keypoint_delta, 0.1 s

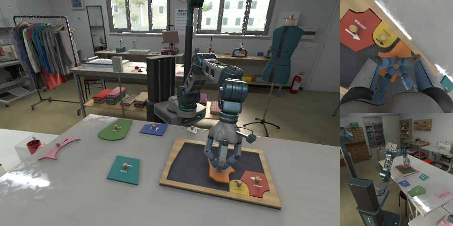R 181 448 491, -11 97 -24, -96 -4 27, 10, tips 0 -15 157, 15 0 156, 0 14 157, -15 0 156. Base. Camera 516, 0 45 89, 100 -1 0

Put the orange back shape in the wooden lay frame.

R501508497491500502509501497t500515493i480500488m500478487r520500489 B500500500
